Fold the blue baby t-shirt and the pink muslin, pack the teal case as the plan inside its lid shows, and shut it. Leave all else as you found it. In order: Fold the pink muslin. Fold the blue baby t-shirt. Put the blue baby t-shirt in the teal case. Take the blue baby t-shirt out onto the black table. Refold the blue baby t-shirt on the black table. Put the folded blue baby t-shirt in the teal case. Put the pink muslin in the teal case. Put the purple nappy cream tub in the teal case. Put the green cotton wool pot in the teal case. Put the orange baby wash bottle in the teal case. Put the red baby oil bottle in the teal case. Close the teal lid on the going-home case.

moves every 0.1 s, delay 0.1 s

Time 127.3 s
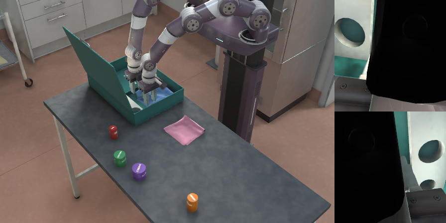C541 R457813645500600500423500436035e477691663 L476814624500600500577500564035e523705632

L501500499
R501503501 L502504500
R501508502 L502508501
R502513502 L502513501
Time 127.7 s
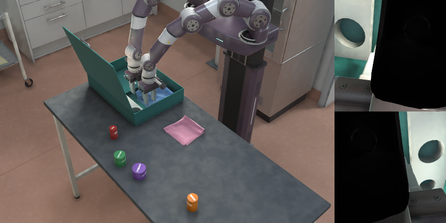C541 R457814646500600500423500436035e477693663 L476816624500600500577500564035e523707632

R502517502 L501516500
R501518501 L501518500
R501518501 L502518500
R501514501 L502514500
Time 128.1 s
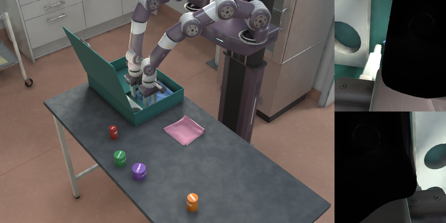C541 R457821646500600501423501436035e476700663 L476823624500600500577499564035e522714632

R501509501 L501509500
R501504500 L502505500500500501497
L502504500500500501509
hold
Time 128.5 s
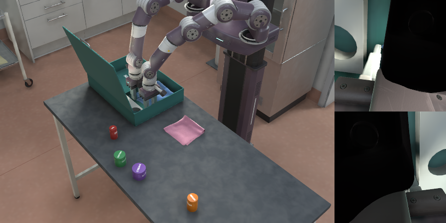C541 R457824646500600501423500436035e476702663 L476825624500600501577500564032e522716632

L501504499499500500500
hold
L501504500
hold
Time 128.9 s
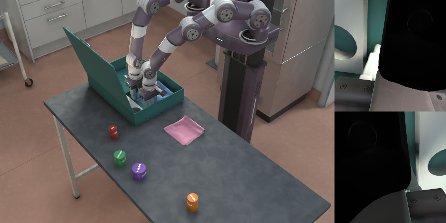C541 R457824646500600501423501436035e476702663 L476825624500600501577499564034e522716632

hold
R501502501499500500494 L501504500499500501494
hold
hold
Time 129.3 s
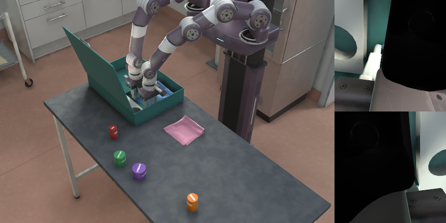C541 R457824646501600500423501436029e476702663 L476825624500600501577499564029e522716632

R501502500
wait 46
R501502500500500501493 L501504499499500501494
hold
hold
R500502500 L501504500
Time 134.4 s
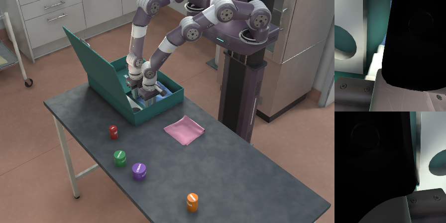C541 R458824646500600501423501436023e476702663 L476825624500600500577500564023e522716632

R500502500499500500494 L501504500500500500493
hold
L501504499499500501500
hold
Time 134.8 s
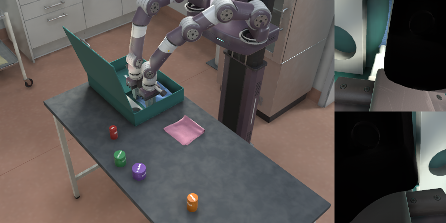C541 R457824646500600500423500436017e476702663 L476825624501600501577499564017e522716632

R500502500500501501494 L501504499499500501494
hold
R501502500500500500500
hold
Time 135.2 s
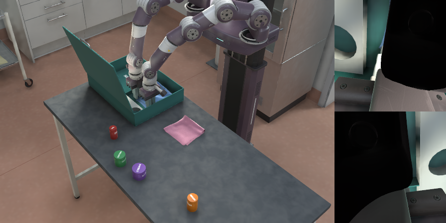C541 R457824646500600500423500437012e476702663 L476825624500600500577500564012e522716632

R500502500500500500496 L501504500500500500496
hold
L501503500499500501497
hold
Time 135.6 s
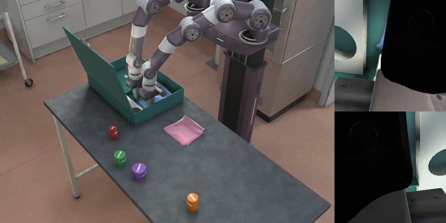C541 R457824646500600501423501437007e476702663 L476826624500600501577499564000e522716632

hold
R501502500 L501502500500500500500
hold
hold
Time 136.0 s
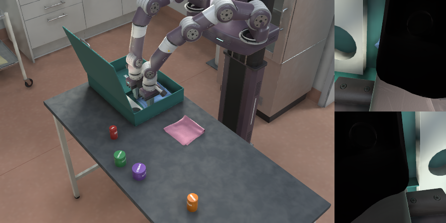C541 R457824646500600501423501437007e476702663 L476826624500600500577500564000e522716632

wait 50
L502497500
L502491500500500500520
L500486500502500498500
L498483500504500496540
